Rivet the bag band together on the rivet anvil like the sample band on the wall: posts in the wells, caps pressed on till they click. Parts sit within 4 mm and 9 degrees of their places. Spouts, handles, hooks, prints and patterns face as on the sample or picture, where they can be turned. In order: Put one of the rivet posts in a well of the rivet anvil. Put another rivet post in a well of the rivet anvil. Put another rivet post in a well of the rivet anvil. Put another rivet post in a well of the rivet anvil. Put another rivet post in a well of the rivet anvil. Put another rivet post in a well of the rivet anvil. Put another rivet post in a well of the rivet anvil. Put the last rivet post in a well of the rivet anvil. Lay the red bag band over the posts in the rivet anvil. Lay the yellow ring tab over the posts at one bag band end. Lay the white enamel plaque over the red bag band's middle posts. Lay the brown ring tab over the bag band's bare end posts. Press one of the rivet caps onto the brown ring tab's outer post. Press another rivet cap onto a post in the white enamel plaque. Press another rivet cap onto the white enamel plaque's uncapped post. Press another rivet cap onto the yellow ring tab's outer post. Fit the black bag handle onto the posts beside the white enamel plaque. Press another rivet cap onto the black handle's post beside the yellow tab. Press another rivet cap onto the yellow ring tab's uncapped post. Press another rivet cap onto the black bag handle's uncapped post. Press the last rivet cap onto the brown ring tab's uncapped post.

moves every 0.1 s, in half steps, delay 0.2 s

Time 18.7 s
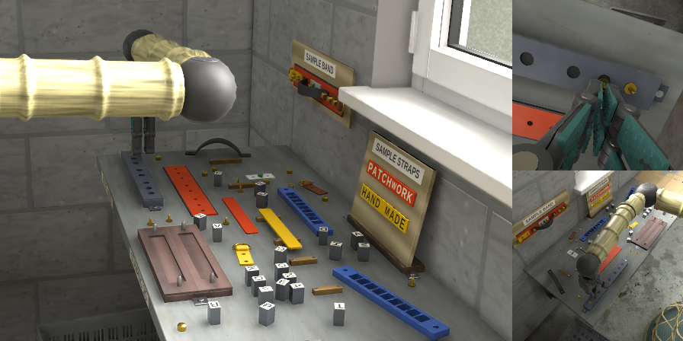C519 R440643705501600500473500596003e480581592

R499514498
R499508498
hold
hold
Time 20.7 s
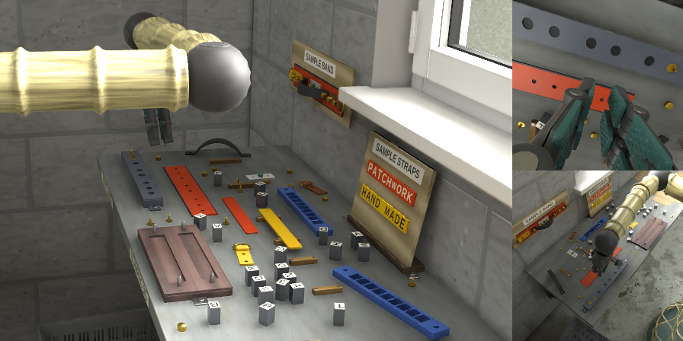C519 R454629681516599505472499596018e486571569

R550500411502500486500e501494400
R551494413504500488500e497490395
R552500410504500488500e490496395
R552498410504500485500e486494393
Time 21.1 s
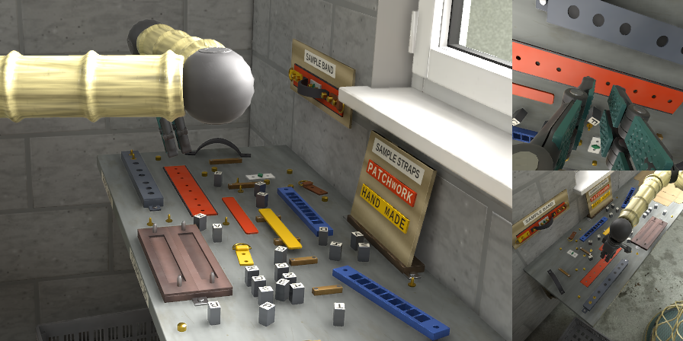C519 R465628661526596508472499596018e488569546

R550498411502500486500e482500391
R553492412504500485500e476496395
R550500411502502486500e472504390
R551502413502500486500e467504394
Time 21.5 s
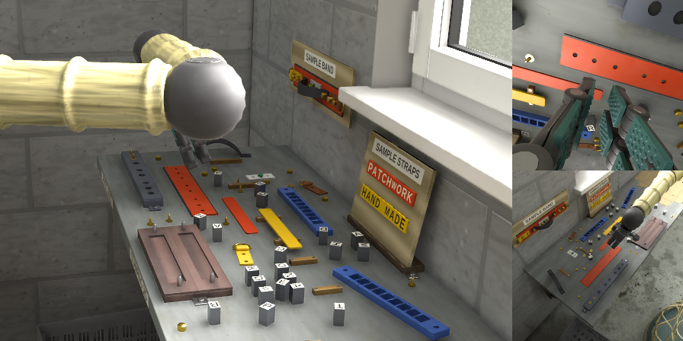C519 R476627642536593512472499596018e485568522

R546520419502500486500e466514402
R540540431505500487500e466524419
R529554451503500491500e474530442
R518544470
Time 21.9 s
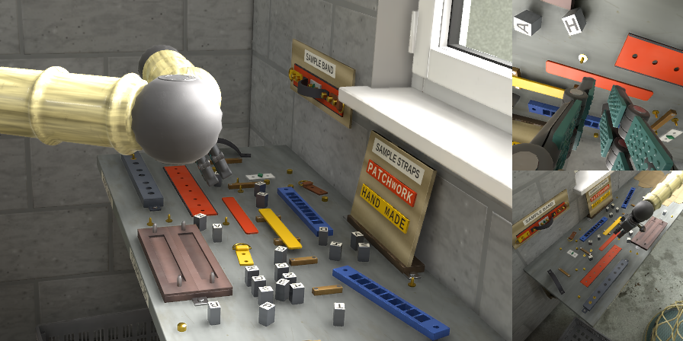C519 R488632621546587515472499596018e476571495

R508530487
R500512497
R500502500
hold
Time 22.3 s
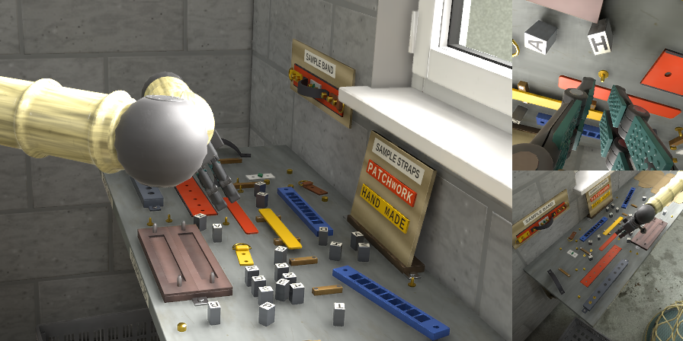C519 R490639617548586515472499596018e474574490

hold
R502508503
R508518504
R511522505
R512522506
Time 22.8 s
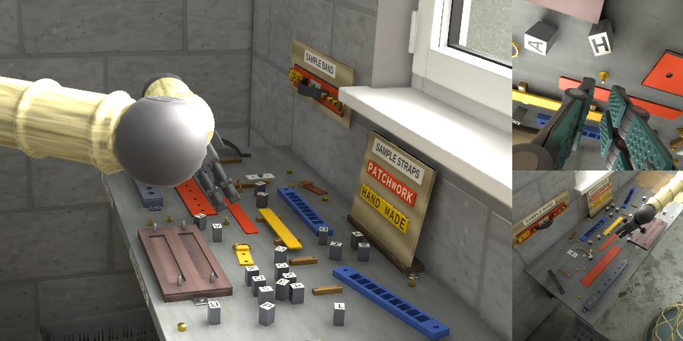C519 R491639617548586515472499596018e474574491

R513526508
R515528507
R512522504e501514502
R506512501e500514503
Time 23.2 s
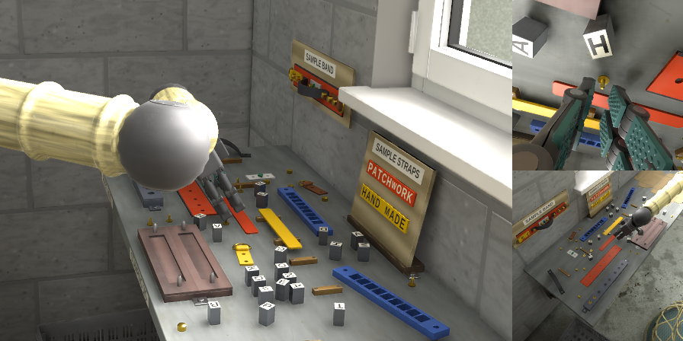C519 R493645619548587515472499596018e475576492

R500506500
hold
hold
R500500500
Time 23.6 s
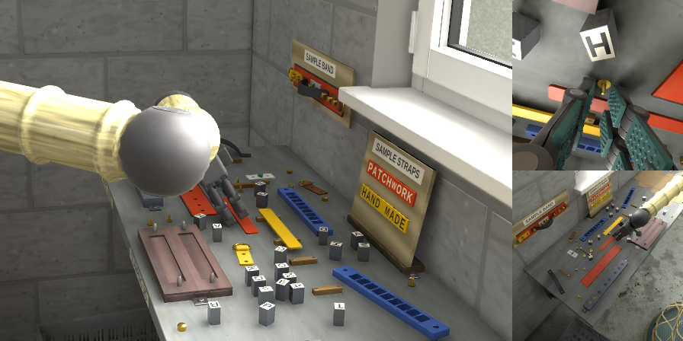C519 R495647619548586515472499596018e475578493

R500494500
R500492500
hold
hold
R500500500502500499482
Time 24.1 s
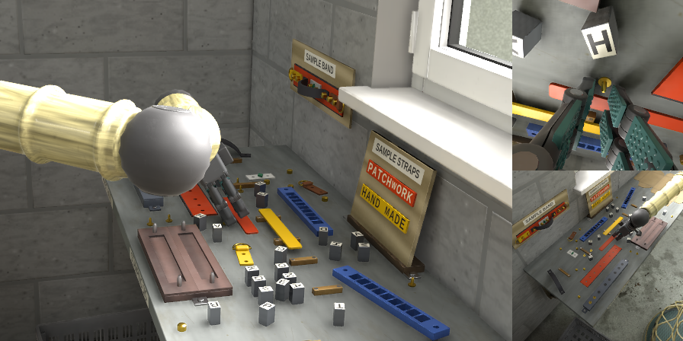C519 R495646619548587515472499596018e475578493

hold
hold
hold
hold
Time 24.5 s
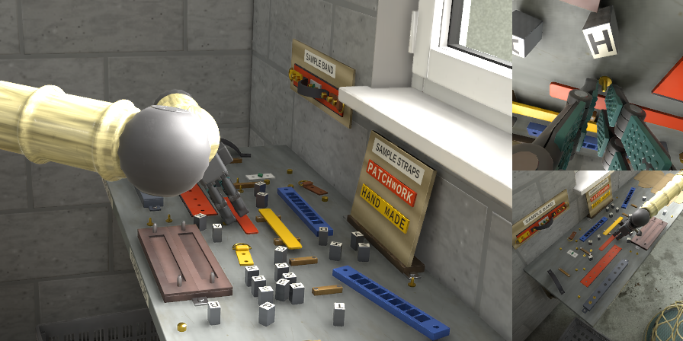C519 R495646619548586515472499596004e475578492

hold
R493482500
R484464501
R464448515
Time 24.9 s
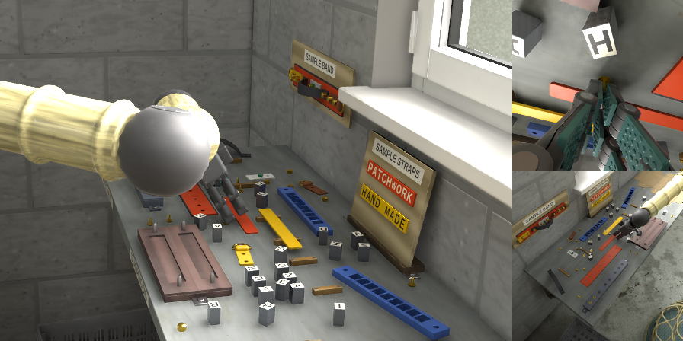C519 R495645619548586516472498596003e475577492

R446446535497500500500e521480544
R438464561e532492578
R438484582e539496602
R439496591e540500616
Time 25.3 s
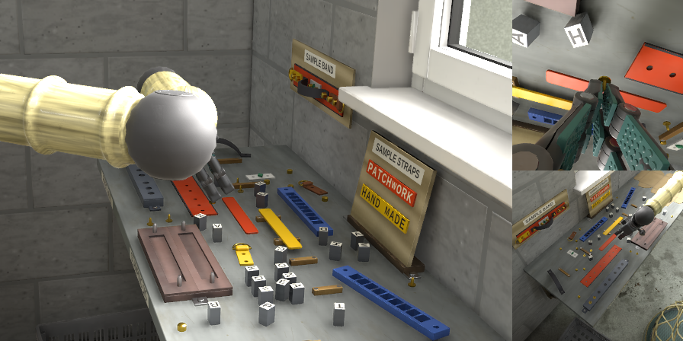C519 R486636624549586515472499596003e476574496

R439498591e535502620
R439500591e528504620
R438500592e521504622
R439500591e514504622
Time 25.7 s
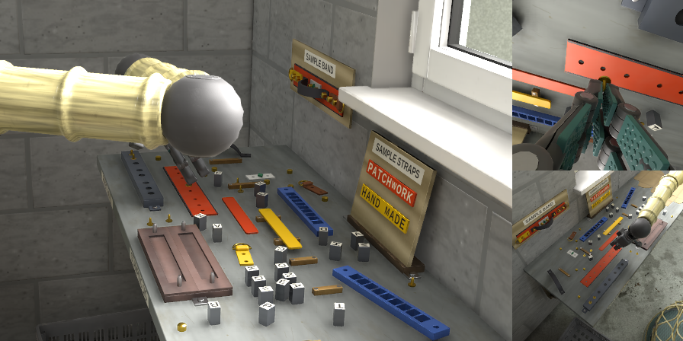C519 R472635646548586515472499596003e486574526

R441500590e507506622
R441500590e502508618
R441500590e496504617
R440500588e489506617
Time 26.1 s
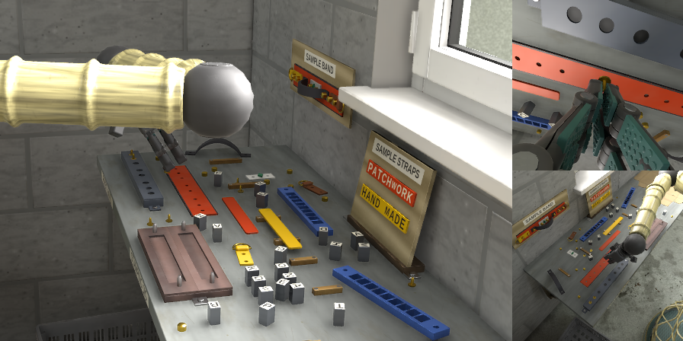C519 R460635663548586515472499596003e488574546

R440500588e484504616
R443502589e479506613
R446504584e476508602
R459510560e482512576
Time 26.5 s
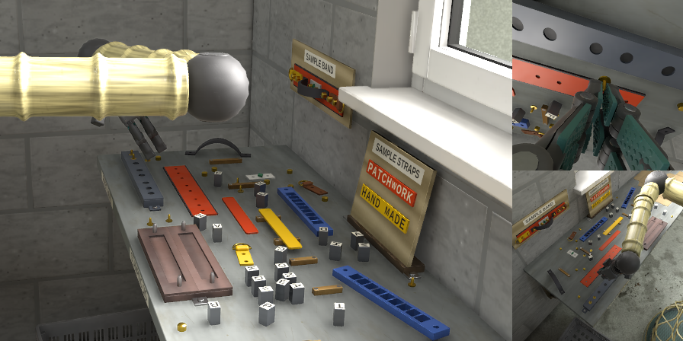C519 R446635685548586514472500596003e485576578

R473516538e484514547
R490512517
R498504504
hold
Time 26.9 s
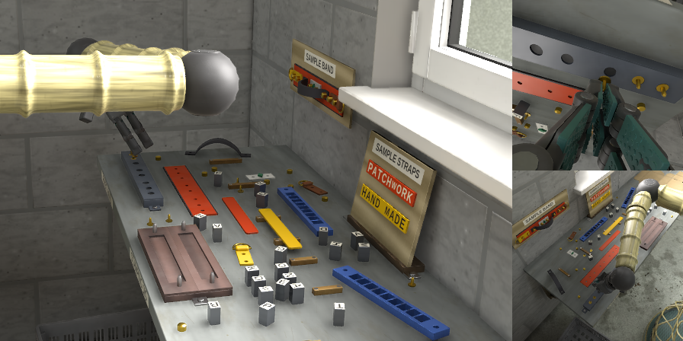C519 R440637695548586515472499596003e482577589

hold
R501504502
R502508503
R502510503
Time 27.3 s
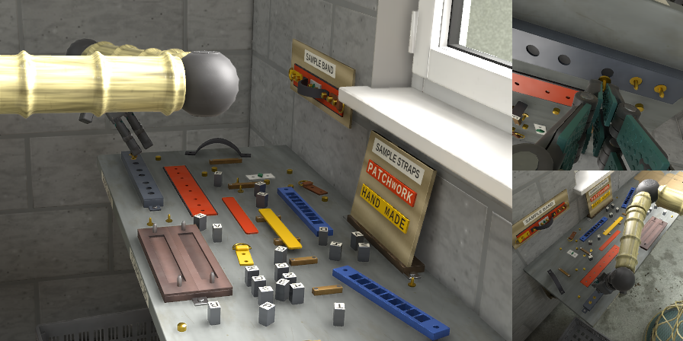C519 R440638695548586515472499596003e481578590

R501510504
R500510503
R500512500
R500512500
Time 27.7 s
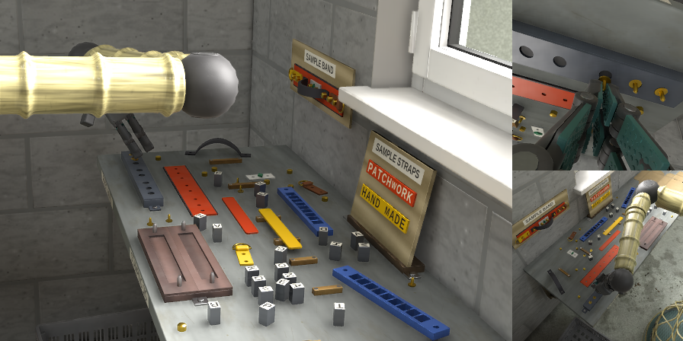C519 R440640696548586515472499596003e481579590

R500512500e500516497
R500508500e500514497
Re500502500
hold
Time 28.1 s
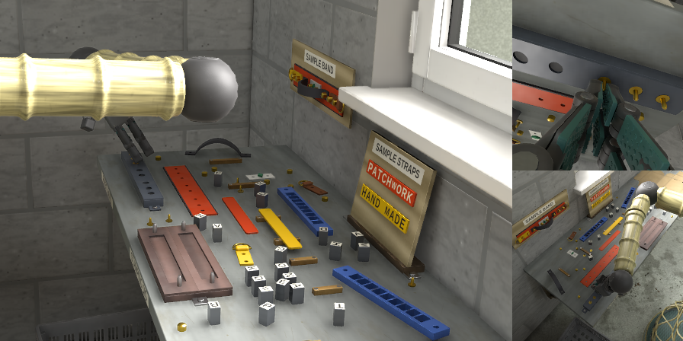C519 R440642696548586515472499596004e481580590

hold
R500500500
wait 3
R500500500500500500510
R500500500500500500507
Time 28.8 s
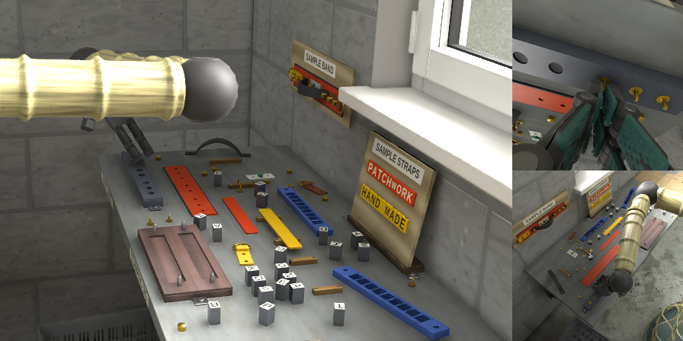C519 R440642696548586515472499596003e481581590

hold
hold
hold
R500486500
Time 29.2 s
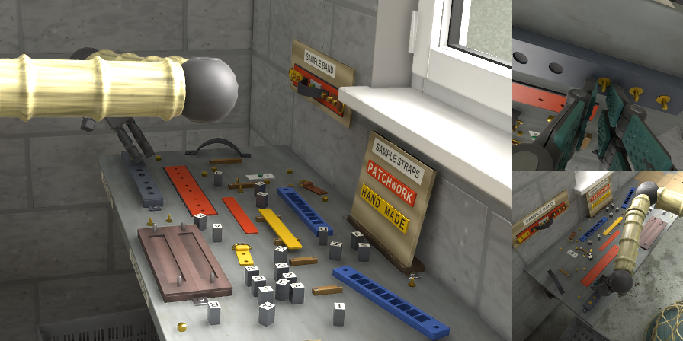C519 R440642696548586515472499596013e481581590

R499470498
R507464495500490503500e508484477
R517470493499478508500
R533482492496470512500
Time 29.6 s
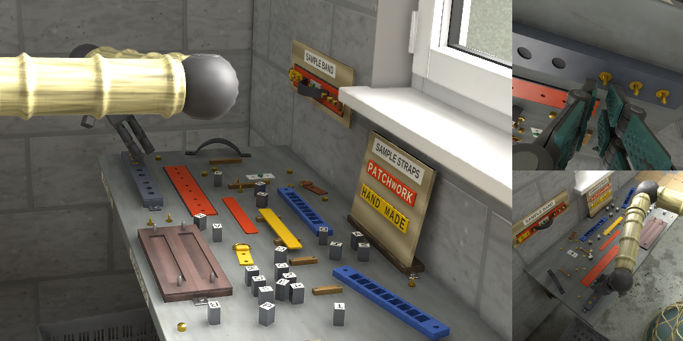C519 R440638695548586516471499596013e482578588

R543492492495466511505
R546500492495466511500e514498436
R548502491494466512500e512502440
R548502491492466510500e509502447
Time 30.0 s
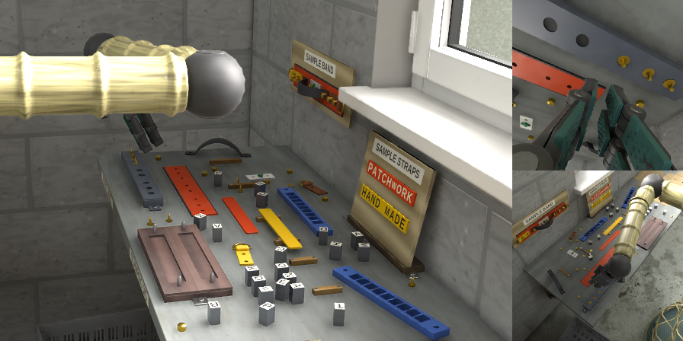C519 R446635694538590522453499588016e485575578

R546500492492466510500
R546500492492466510500
R548504491491466509500e505502462
R549502493491466509500e502504474
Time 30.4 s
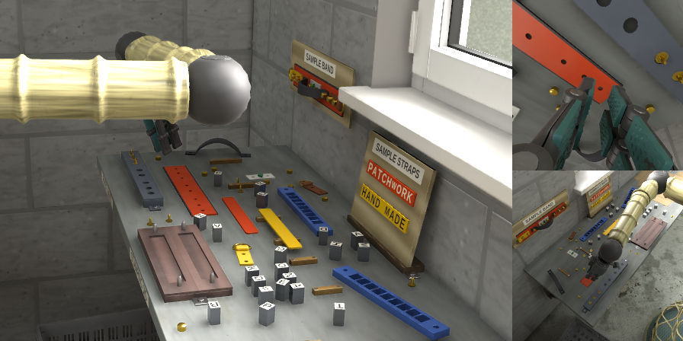C519 R458635692523594525430499571018e487575565

R549500493490466507500e502500479
R548500491489466505500e502494486
R546506490489466505500e501500492
R549498493489466505500e501496494
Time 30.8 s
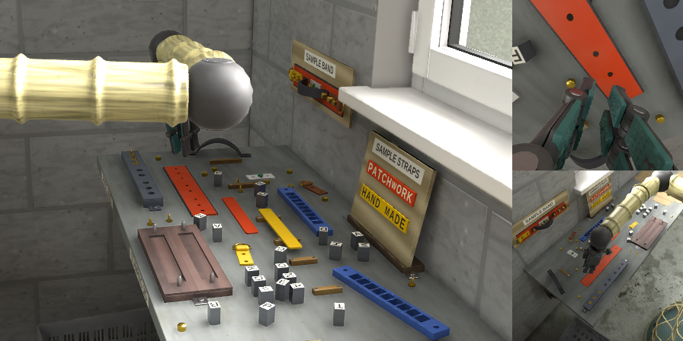C519 R467635690513596523416499554018e487575561

R548502491489464505500
R548504491488466504500
R548504491488466501500e500496510
R546502492488466501500e499498513
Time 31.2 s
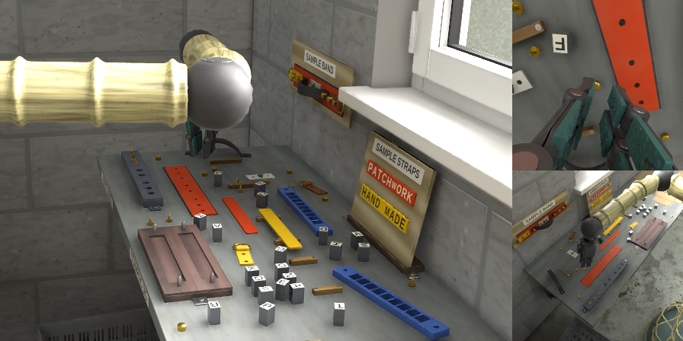C519 R478636688504599517405499530018e487575560

R548504491488466501500e499498513
R546510492488466501500e499498516
R544514493489468498500e498500518
R535514495491476497500
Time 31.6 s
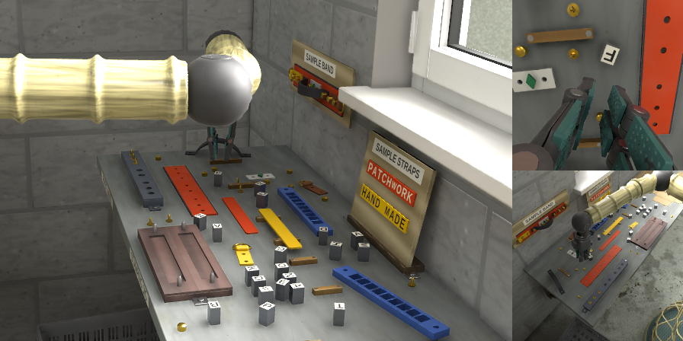C519 R488637686499600508400499505018e487574562

R524514496494484499500
R512510496497492500500
hold
hold
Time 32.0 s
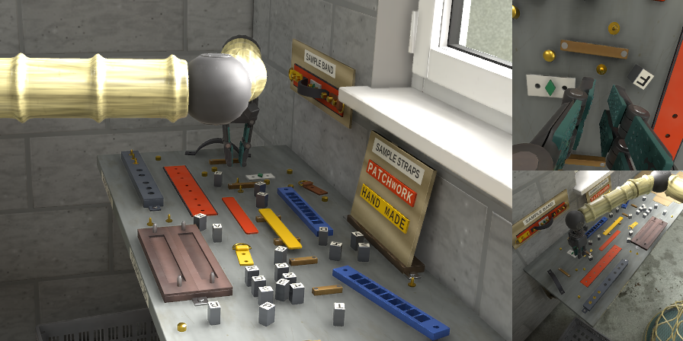C519 R496641684499600501401499486018e487574565

hold
R498508497499500498500
R498516494
R498520494
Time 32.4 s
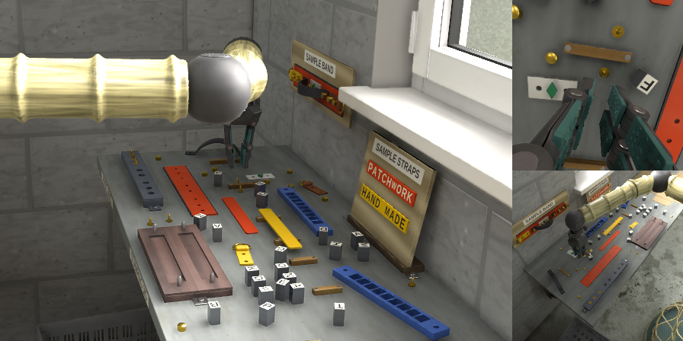C519 R497641684499600500401499485018e487574565

R498522494
R499526496
R499524498e500518500
R500516500e500518503
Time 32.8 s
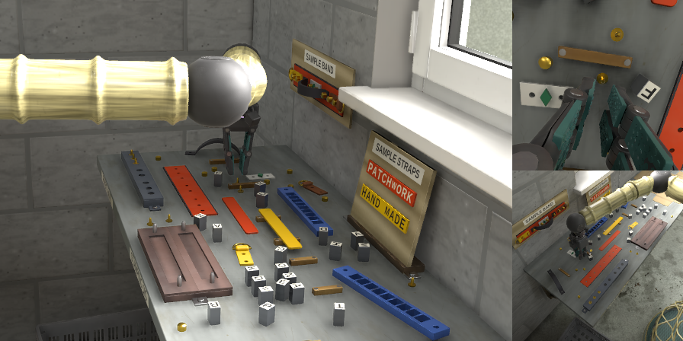C519 R496646683500600500401500485018e487576564

R500508500
R500502500
hold
hold
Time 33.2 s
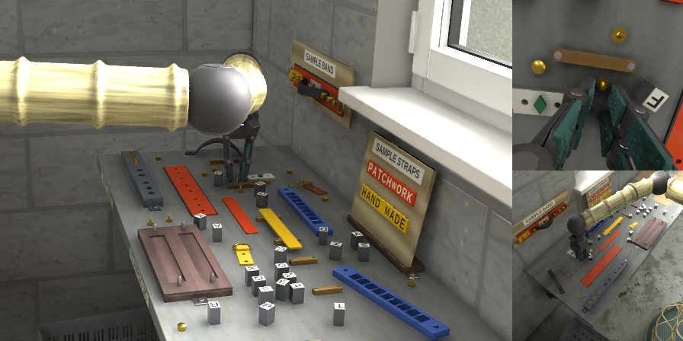C519 R496649683500600500401500485018e487578564

R500498500499500498482
hold
hold
hold
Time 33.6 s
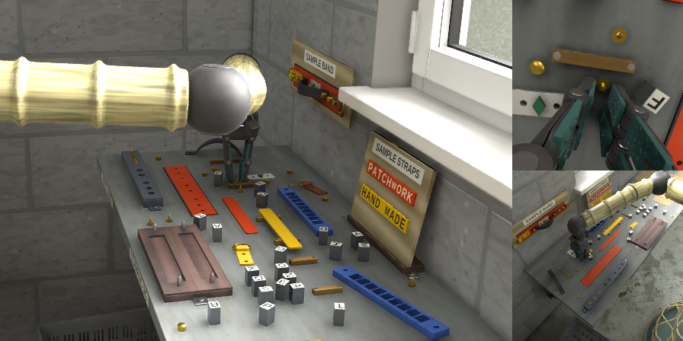C519 R496649683500600499401500485004e487578565

hold
hold
R500486500
R498466501500502500500
R491442501500510500500e501474494
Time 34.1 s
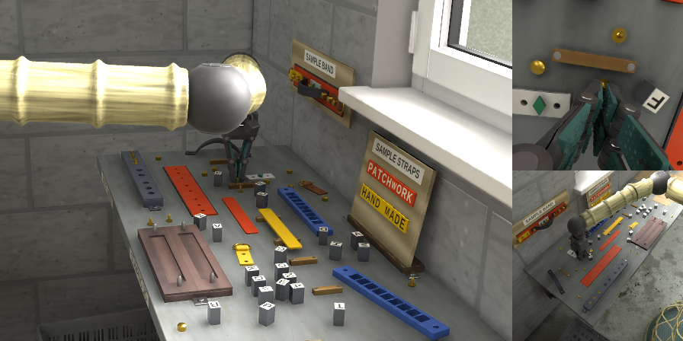C519 R496649683500600499401500485004e487578565

R477430502500518500500e500470497
R453440503500524500500e500474500
R430460508500530500500e499478506
R414484509498534501500e499490508
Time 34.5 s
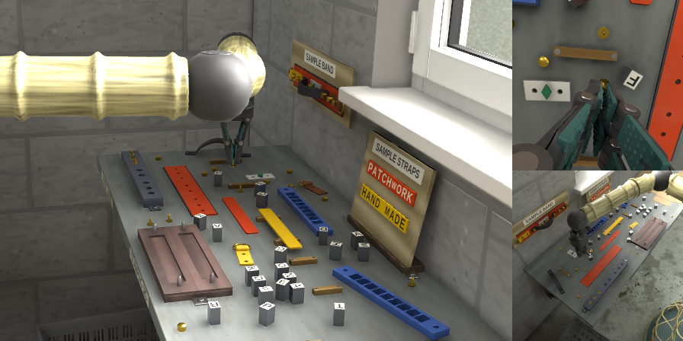C519 R493636683500600500400500495004e487573564

R411494509498534501500e498492514
R409500510498534501500e498498518
R408500508498534501500e496500522
R409500510500534500500e497496524
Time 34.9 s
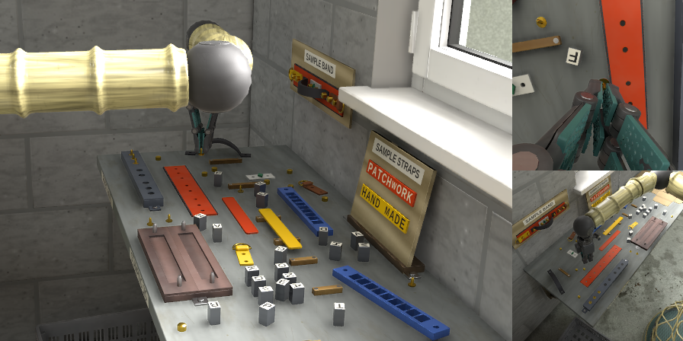C519 R472633685501600500403501523004e487570567

R410508507500534500500e495502528
R418512508500532500500e495504531
R424530507498528501500e495520531
R449528507500520503500
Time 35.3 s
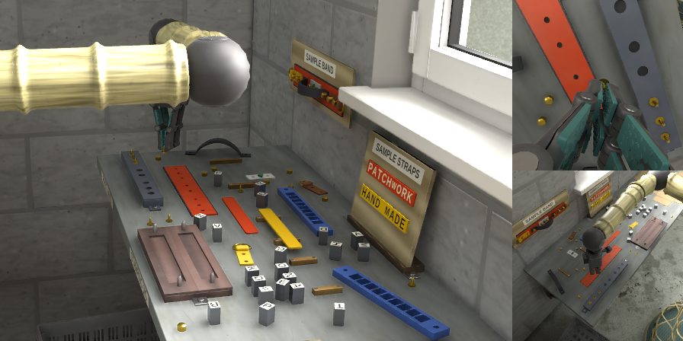C519 R455634687501600500410501544004e486568571

R468530503
R488516501
hold
hold
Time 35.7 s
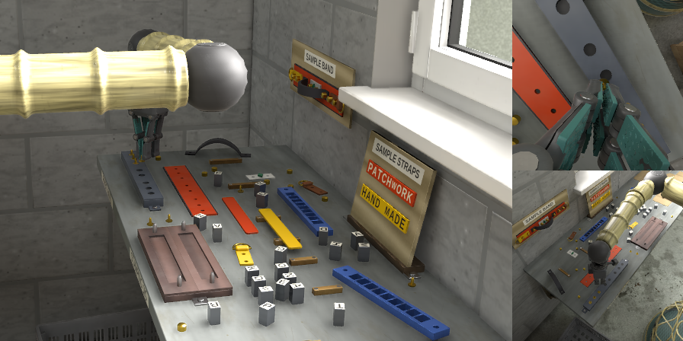C519 R445640688500600500416500554004e485572576

R498502497
R494506495502500499500
R494510495
R498510497
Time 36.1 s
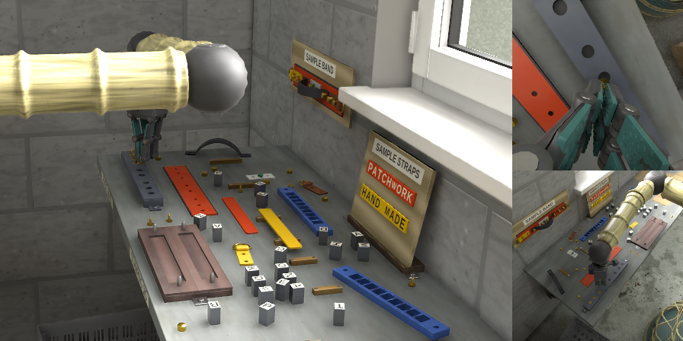C519 R445641687500600500416500554004e485572576

R499512498
R497512500
R498512501
R500512500
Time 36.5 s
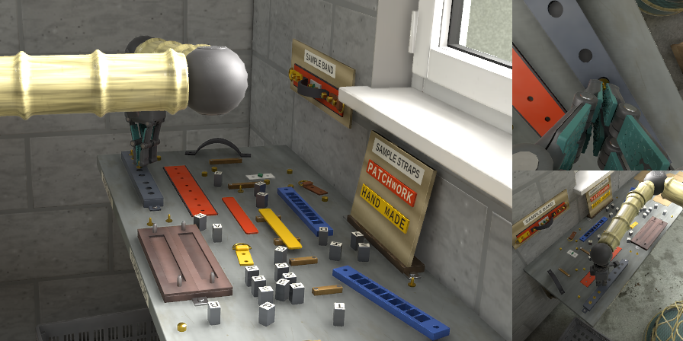C519 R444643687500600500416500554004e485573575

R500508500e502512499
hold
hold
hold
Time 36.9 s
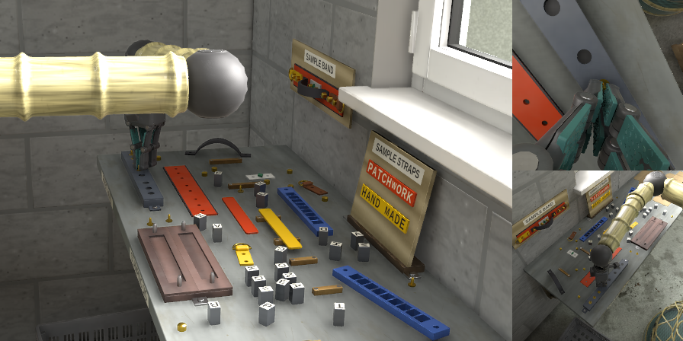C519 R444645687500600500416500554004e485575575

R500502500500500500510
R500502500500500500507
hold
hold
hold
